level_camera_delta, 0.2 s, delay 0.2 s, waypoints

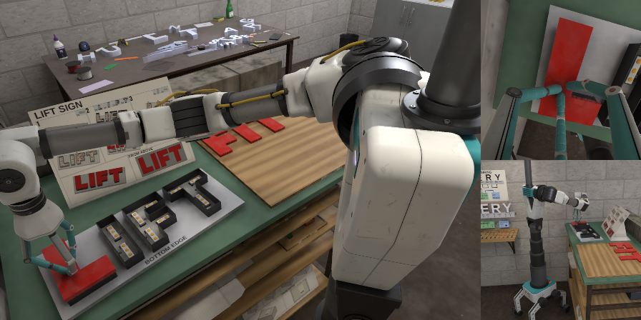R -415 629 435, -1 100 0, 90 1 44, 8, tips 0 -5 199, 14 9 199, -9 5 199. Base. Camera 1549, -2 60 80, 100 3 0

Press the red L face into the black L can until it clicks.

R512486520500500499543t500465498i514508501m477513499 B500500500
